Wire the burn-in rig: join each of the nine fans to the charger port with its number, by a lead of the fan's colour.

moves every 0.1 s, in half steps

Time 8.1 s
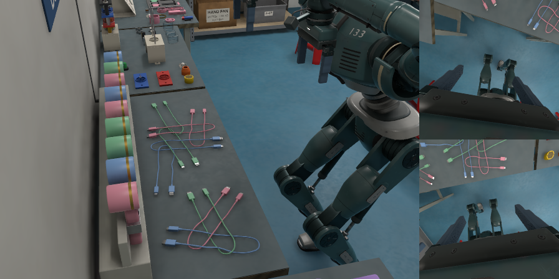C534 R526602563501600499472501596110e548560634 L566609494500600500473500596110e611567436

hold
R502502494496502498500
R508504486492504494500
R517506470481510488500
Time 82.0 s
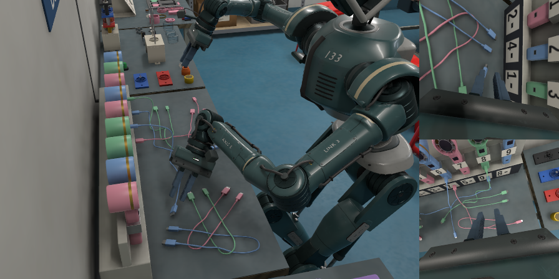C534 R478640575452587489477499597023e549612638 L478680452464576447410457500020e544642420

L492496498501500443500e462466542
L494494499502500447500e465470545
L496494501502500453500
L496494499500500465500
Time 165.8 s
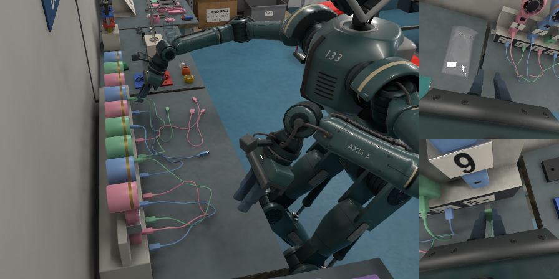C534 R434684590451586489477499597016e530627624 L516639403450586488478501598024e609610378

R512498503502500492500
R523496505504500482500
R532492505507500471500
R536490506509500461500
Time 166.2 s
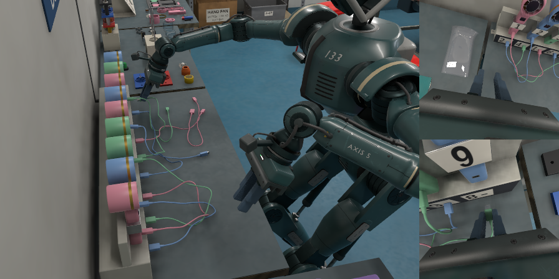C534 R438683591461592492477499597016e529625623 L516639403450586488478501598024e609610378

R533490508510500457500
R527490508509500459500
R521492505508500467500
R514492501506500475500
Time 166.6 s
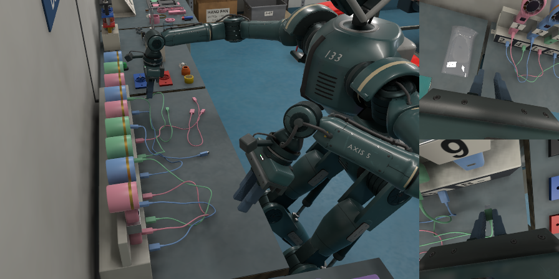C534 R444681592488599497477500597016e522624617 L516639403450586488478501598024e609610378

R508496502
hold
R496502501498500510500
R488502497495500521500
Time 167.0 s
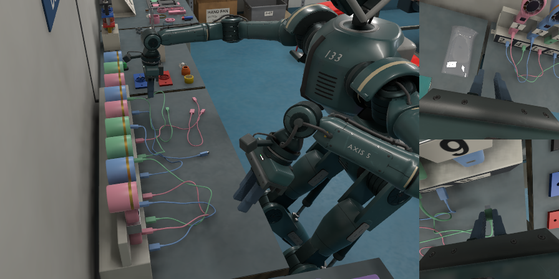C534 R444680592491600498477500597016e521624616 L516639403450586488478501598024e609610378

R480502497492500535500
R477502495490500545500
R475502494490500545500
R473504492489500539500
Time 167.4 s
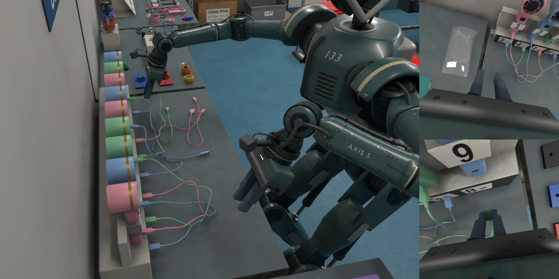C534 R440681592464593493477499597016e529625624 L516639403450586488478501598024e609610378

R469512491492500527500
R469520493496500516500
R479514495498500508500
R492506498
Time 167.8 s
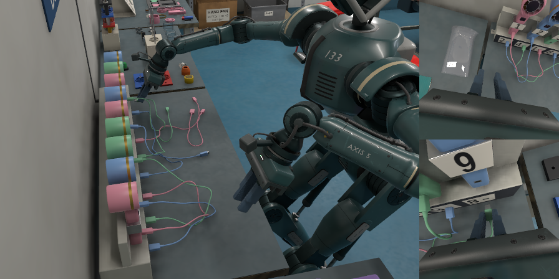C534 R434684590452587489477499597016e530627624 L516639403450586488478501598024e609610378

hold
hold
R510498502502500490500e494488499
R521496505505500479500
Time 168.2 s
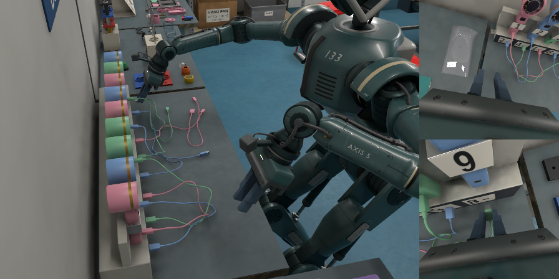C534 R435684590453588489477500597016e530627624 L516639403450586488478501598024e609610378

R535492510510500465500
R541492509512500456500
R539490509512500447500
R535488508513500445500
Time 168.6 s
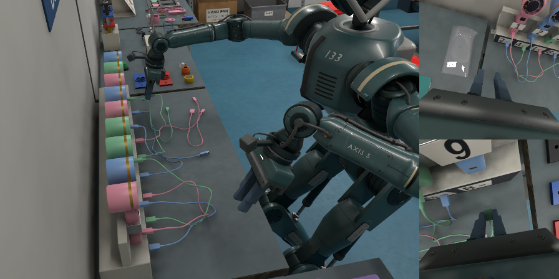C534 R442682592481598496477499597016e524624619 L516639403450586488478501598024e609610378

R529488507512500447500
R525488506513500452500
R520490503511500461500
R514490503508500473500
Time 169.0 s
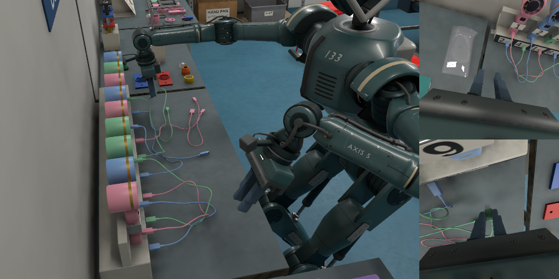C534 R447679593514599504477499597016e513622605 L516639403450586488478501598024e609610378

R508494502503500486500
R502498500
R496502499498500508500
R490502498496500518500
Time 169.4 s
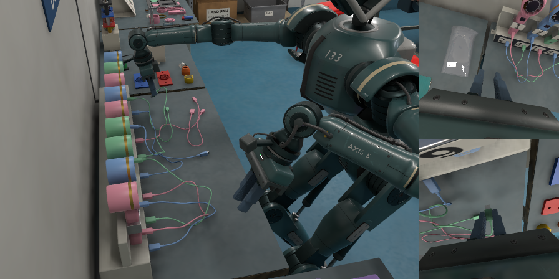C534 R448678593519598505477499597016e512621603 L516639403450586488478501598024e609610378

R484502498493500531500
R478502497491500539500
R474502496489500547500
R473500494486500550500e551504563
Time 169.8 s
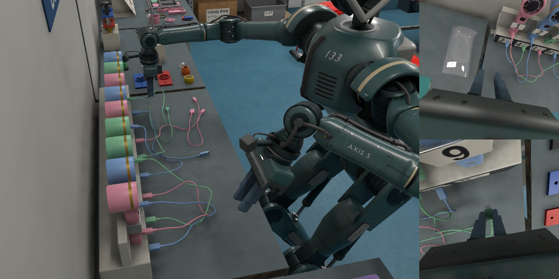C534 R444679593493600500477498597016e520623614 L516639403450586488478501598024e609610378

R475500494486500550500e554500560
R477500493487498546500
R475506492489498539500
R473512492493500529500
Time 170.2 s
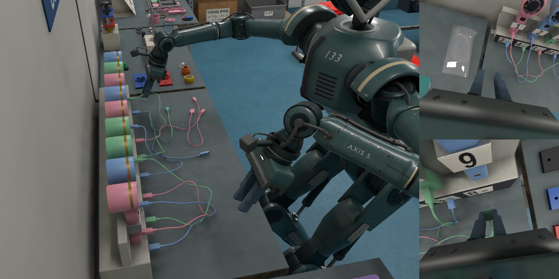C534 R439680591461592491477499597016e530624624 L516639403450586488478501598024e609610378

R473522494496500519500
R477524495497500514500
R484516496
R494506499
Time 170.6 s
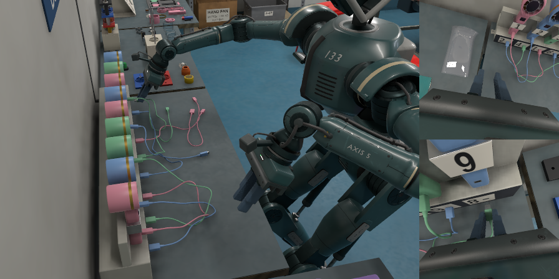C534 R434684590452587489477499597016e530627624 L516639403450586488478501598024e609610378

hold
hold
R492500498
R484500496
R482500496
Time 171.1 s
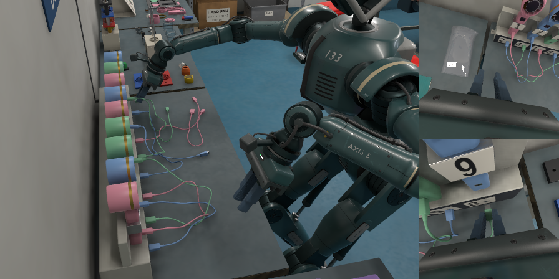C534 R432684590452587489477499597016e529627623 L516639403450586488478501598024e609610378

R484498496
R484500496500500502500
R481500496
R477500495
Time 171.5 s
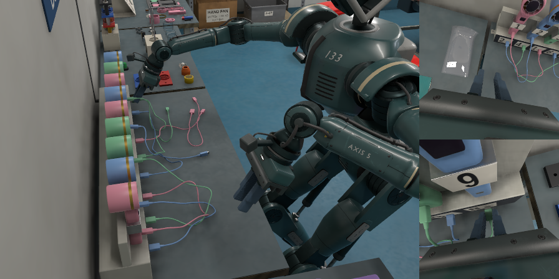C534 R430684589452587489477499597016e526628620 L516639403450586488478501598024e609610378

R472500496
R476500497
R482500498
R494500501
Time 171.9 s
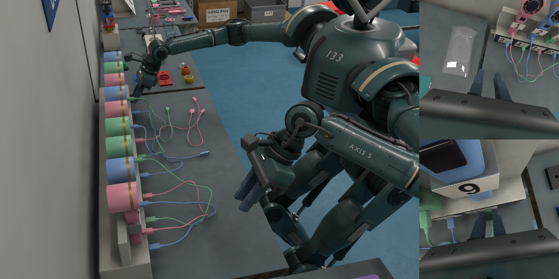C534 R429684589453588489477500597016e525628618 L517639403450586488478501598024e609610378

R503500503
R505500503
hold
hold
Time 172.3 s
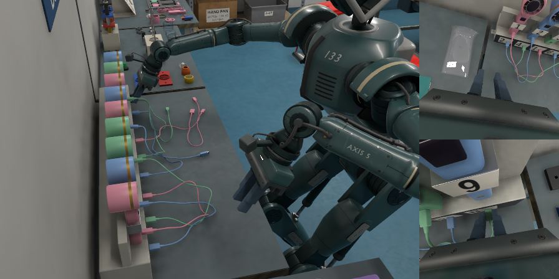C534 R429684589451586489477499597016e526628620 L516639403450586488478501598024e609610378

R504500501500500498512
hold
hold
hold
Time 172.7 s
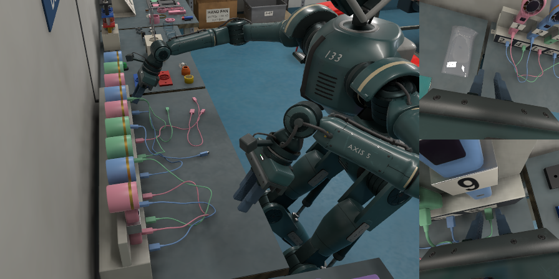C534 R429684589451587489477499597028e526628620 L516639403450586488478501598024e609610378

R502498500
R512486503500506500500
R523474505500512500496
R534474502500524500500
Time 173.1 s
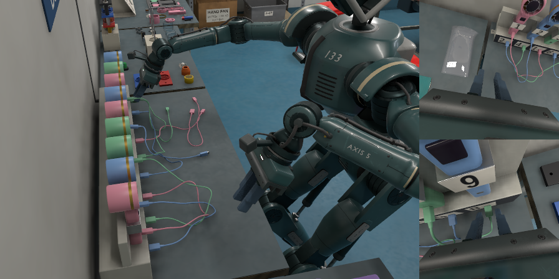C534 R432681590451587491481499598024e528627622 L516639403450586488478501598024e609610378

R541482499500536500500
R546492496500546500500
R546498494500554500500
R549502493500558500500
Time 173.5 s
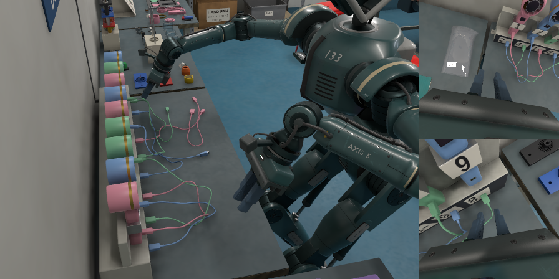C534 R441679589450586508512498599024e531626625 L516639403450586488478501598024e609610378

R551504491500558500500e493500494
R553504494498558500500
R553504494498558500500
R555506492500558500500
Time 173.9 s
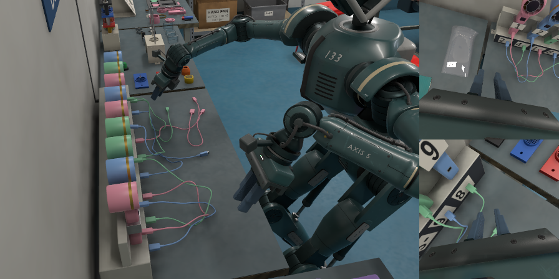C534 R452679588457586527551498586024e530626624 L516639403450586488478501598024e609610378

R556504490500558498500
R556504490500558498500
R556504490500558500500
R558506491500558500500
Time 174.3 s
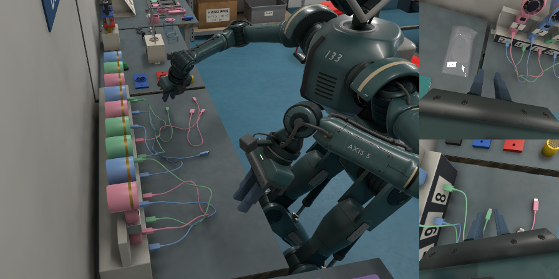C534 R463680586472585544581497558024e527630620 L516639403450586488478501598024e609610378

R558504491500558500500
R558504487500558500500e486510480
R558504487500558498500e485494486
R554504488500554498500e484482490
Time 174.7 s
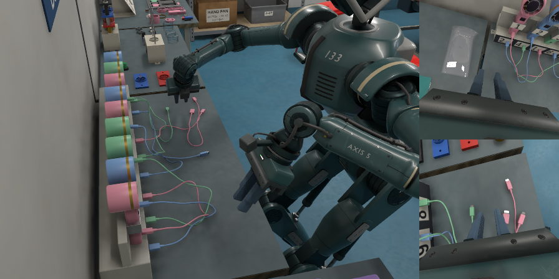C534 R475680583491585552598497521024e524632616 L516639403450586488478501598024e609610378

R548504488500548500500e485474494
R538504488498538500500e488474497
R528500492498528500500e492480498
R515500497500516500500e496490499
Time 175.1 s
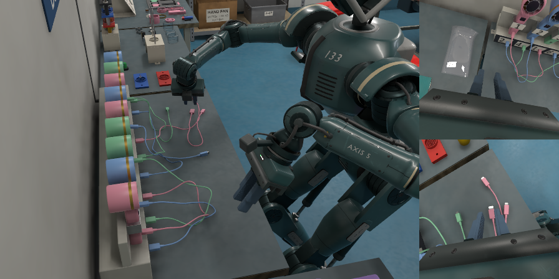C534 R483681581506585553600498492024e521627615 L516639403450586488478501598024e609610378

hold
hold
hold
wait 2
R500500498
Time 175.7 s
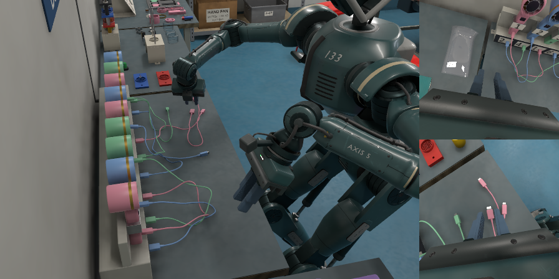C534 R484681581507585553599498490024e521627615 L516639403450586488478501598024e609610378

hold
hold
hold
R500514500
R498528502500498500500
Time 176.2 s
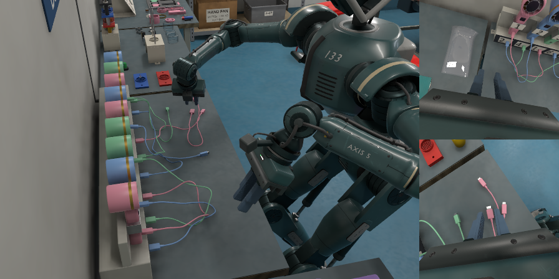C534 R484681581507585553599498490024e521627615 L516639403450586488478501598024e609610378

R498536502
R500534502
R500534502
R500530502
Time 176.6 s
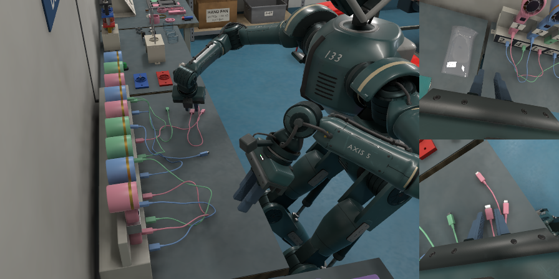C534 R484689581507585553600498491024e522630614 L516639403450586488478501598024e609610378

R500518502
hold
hold
R500506500498498500476
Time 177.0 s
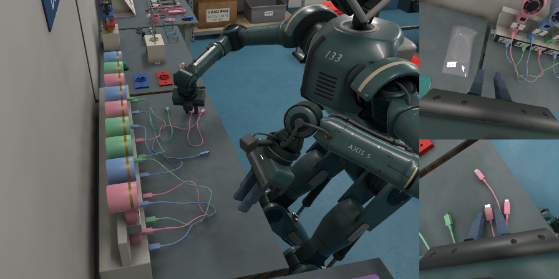C534 R484690582507585553600498491024e522631614 L516639403450586488478501598024e609610378

hold
hold
hold
hold
hold
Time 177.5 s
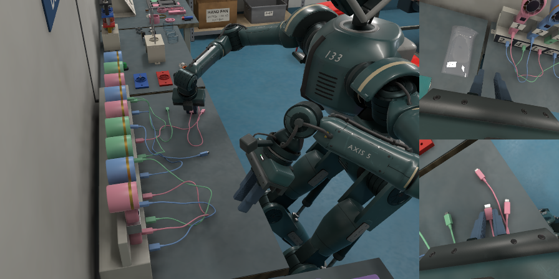C534 R484690581506585553600498492016e522631614 L516639403450586488478501598024e609610378

R500486498500490498500
R497468493500478498500
R488452483500466500500
R480452473500454502500
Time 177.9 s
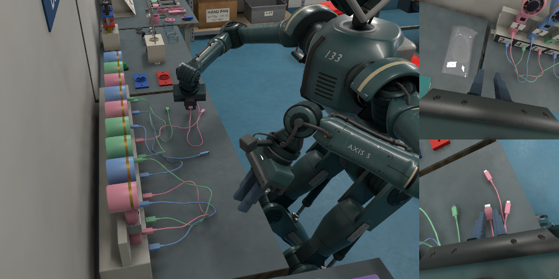C534 R482684579497585553600497510016e522628615 L516639403450586488478501598024e609610378

R470464469500446500500e490476498
R467480466500442500500e491480496
R463490463500442500500e491484494
R462494459498442500500e495494495
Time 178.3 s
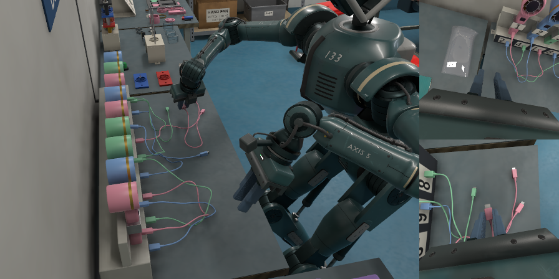C534 R475680572477585547587496549016e520625614 L516639403450586488478501598024e609610378

R459494456498442500500e495494495
R459494456500442502500e496490499
R458494458500442502500
R460498458500442500500
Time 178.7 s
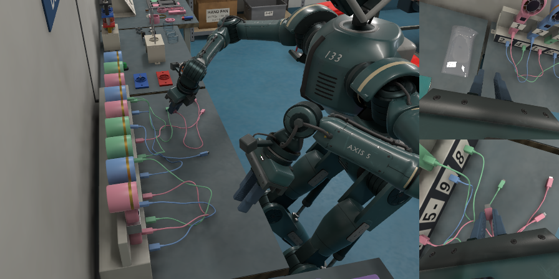C534 R467679563461586533560497580016e519623613 L516639403450586488478501598024e609610378

R460498460498442500500
R460502460500440500500
R456504461500440502500
R456506461500442502500
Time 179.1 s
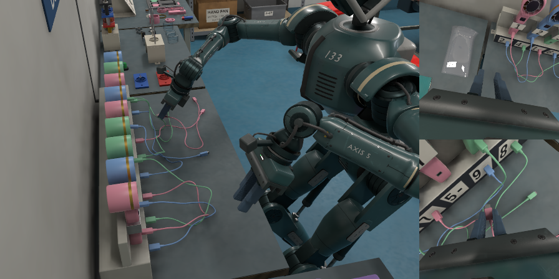C534 R458680554451586513522498598016e519622613 L516639403450586488478501598024e609610378

R459506466500444500500
R462508469500446500500
R465508474500454500500e497494497
R468510478500466500500e494496492
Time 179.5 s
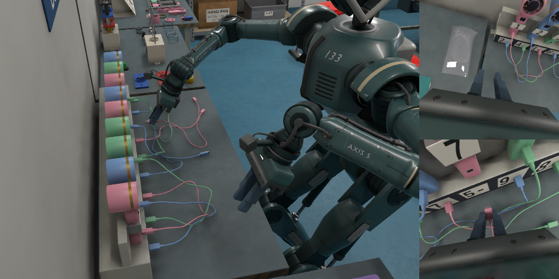C534 R450682548450587495486498599016e519622613 L516639403450586488478501598024e609610378

R467512484500476500500e489500485
R468514489500484500500
R479510493
hold
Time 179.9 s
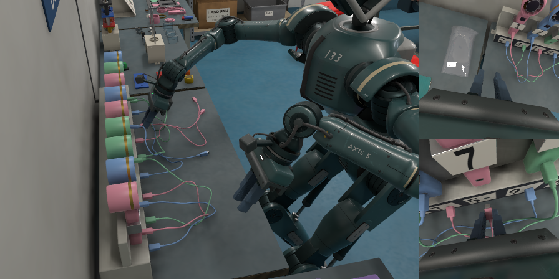C534 R445684546451587490477498597016e517622610 L516639403450586488478501598024e609610378

hold
hold
R500500500
hold
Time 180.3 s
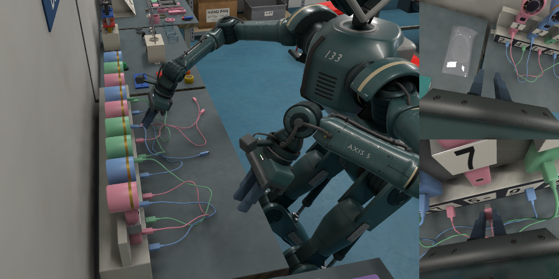C534 R445684546451587490477498597016e517623610 L516639403450586488478501598024e609610378

hold
R490500500
R482498500
R480498499
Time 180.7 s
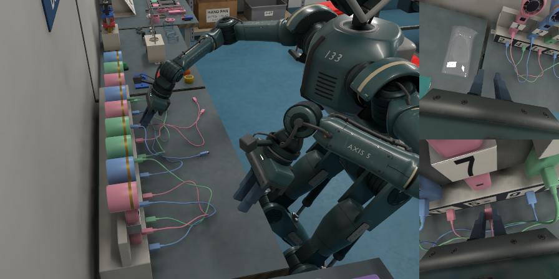C534 R442684546452587490477498597016e516623609 L516639403450586488478501598024e609610378

R484500498
R484500496
R482500496
R477500495
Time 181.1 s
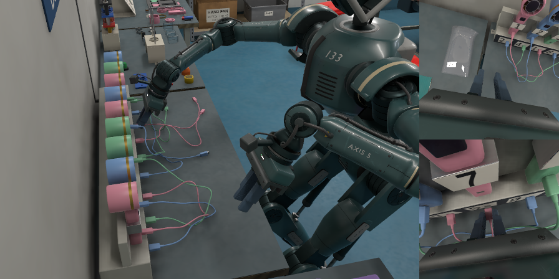C534 R440684546452587490477498597016e515623607 L516639403450586488478501598024e609610378

R470500495
R472500496
R480500497
R494500499
